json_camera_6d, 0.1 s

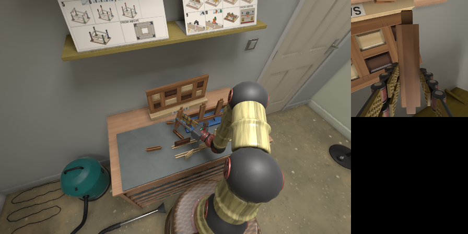R 34 9 936, -72 -54 44, -68 40 -61, 35. Camera 945, 0 -61 -79
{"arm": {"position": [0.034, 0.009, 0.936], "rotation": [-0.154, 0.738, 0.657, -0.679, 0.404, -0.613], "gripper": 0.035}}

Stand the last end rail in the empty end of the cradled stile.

{"arm": {"position": [0.067, -0.007, 0.949], "rotation": [-0.112, 0.675, 0.730, -0.819, 0.353, -0.453], "gripper": 0.000}}
